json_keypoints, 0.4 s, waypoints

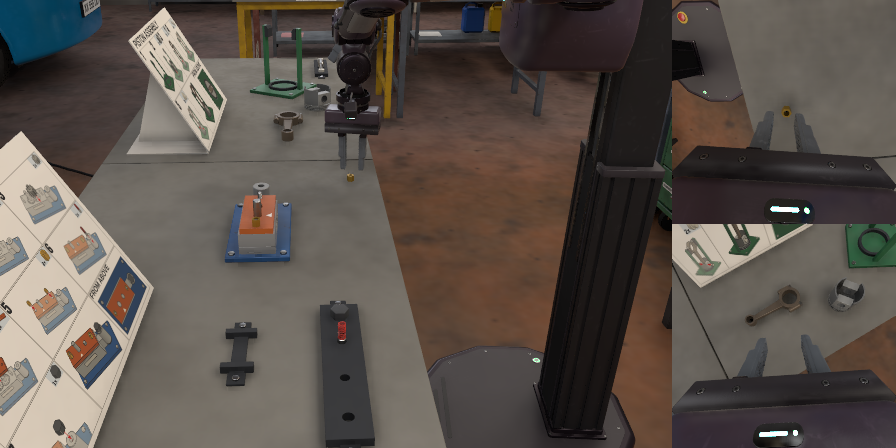R 463 -370 200, 51 -19 -84, -34 -94 0, 45. L 415 -68 40, 0 0 -100, 99 -10 0, 27. Base. Camera 369 1248 576, 5 -89 -46, -100 -6 0
{"right": {"points": [401.9, -347.8, 300.2, 474.4, -339.9, 199.6, 452.3, -400.7, 199.7]}, "left": {"points": [415.3, -67.9, 160.2, 438.5, -70.1, 40.2, 391.6, -65.2, 40.3]}, "base": [0.0, 0.0, 0.000]}

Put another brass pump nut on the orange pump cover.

{"right": {"points": [402.1, -347.4, 300.2, 474.5, -339.6, 199.5, 452.4, -400.4, 199.7]}, "left": {"points": [418.5, -67.4, 145.0, 437.9, -80.1, 24.9, 398.4, -54.4, 25.1]}}
